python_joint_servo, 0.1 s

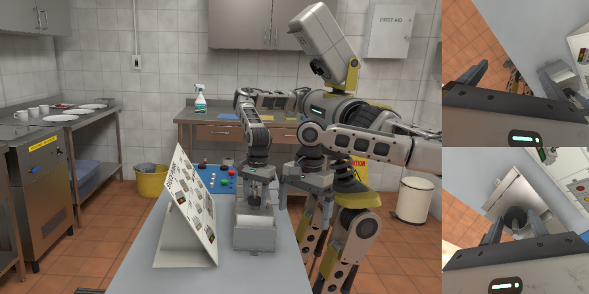R joints 94 -10 -105 81 -83 75 45, 359 129 154, 0 0 -100, 71 -71 0, 53. L joints 124 93 -119 126 -88 95 66, 310 380 233, 1 0 -100, 55 -84 0, 110. Torso joints 466. Base. Camera 629 1033 607, -16 -94 -29, -99 16 2
right.servo_j([1.646, -0.181, -1.840, 1.417, -1.451, 1.302, 0.789])
right.gripper.move(0.053)
left.servo_j([2.173, 1.621, -2.075, 2.192, -1.540, 1.661, 1.159])
left.gripper.move(0.110)
torso.move(0.466)
base.move(0.000, 0.000, 0.000)

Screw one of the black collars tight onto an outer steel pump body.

right.servo_j([1.631, -0.175, -1.824, 1.422, -1.474, 1.313, 0.280])
